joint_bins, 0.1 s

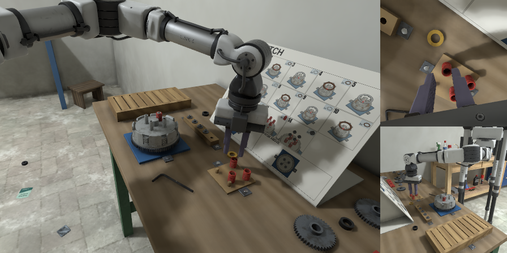R joints 7 97 98 96 -96 -82 -105, 549 -433 59, 0 1 -100, 5 -100 -1, 26. Torso joints 619. Base. Camera 71 -459 392, 83 25 -51, 31 -95 5

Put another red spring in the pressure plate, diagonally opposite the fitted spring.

128 128 128 128 128 128 128 59 128 128 128 128
